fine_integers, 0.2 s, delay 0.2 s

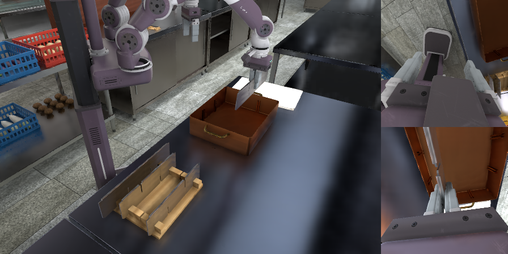R 490 -387 216, 0 0 -100, -57 82 0, 10. L 346 -60 337, 0 0 -100, 0 -100 0, 94. Base. Camera -114 -1187 685, 31 76 -57, 93 -38 1
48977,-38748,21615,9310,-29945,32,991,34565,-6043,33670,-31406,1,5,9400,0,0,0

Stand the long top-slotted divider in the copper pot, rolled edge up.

47650,-38782,19458,9424,-30273,217,0,34563,-6010,33670,-31417,1,-14,9400,2,16,1
